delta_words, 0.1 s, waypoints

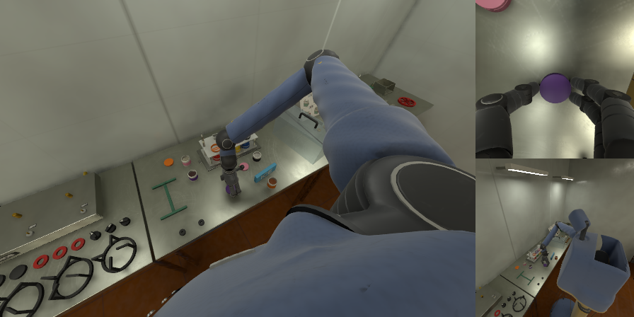R -41 865 461, 0 100 0, 48 0 -88, 54, tips 0 -39 177, 15 37 178, -15 38 178. Base. Head -30 52. Camera 887, 0 79 61, 100 0 0

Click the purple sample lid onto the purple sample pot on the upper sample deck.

R down 1 away 1 tipaway 0 close 18t500509498i500493499m500494499 B500500500 E505498
